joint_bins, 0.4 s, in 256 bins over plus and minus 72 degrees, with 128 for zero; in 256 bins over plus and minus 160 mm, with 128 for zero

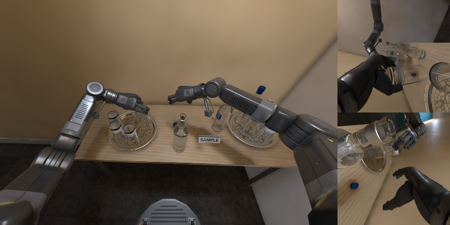R joints 68 35 -73 87 84 -41 -59, 581 -62 232, 54 10 -83, -3 99 10, 92, tips 15 -7 124, 24 100 126, 7 100 126, -10 40 66, -21 39 59. L joints 43 28 -24 73 99 -86 -106, 527 139 222, 36 -50 -79, 46 83 -31, 53, tips 17 -11 125, 24 -79 125, 7 -79 125, -10 -43 56, -22 -42 51. Torso joints 348. Base. Head 0 47. Camera 78 0 698, 67 0 -74, 0 -100 0

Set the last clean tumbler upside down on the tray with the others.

130 126 125 128 121 126 130 244 128 128 128 128 128 128 128 128 128 128 128 128 128 128 128 132 129 119 129 117 122 111 102 128 128 128 128 128 128 128 128 128 128 128 128 128 128 128 128 128 128 128 128 128
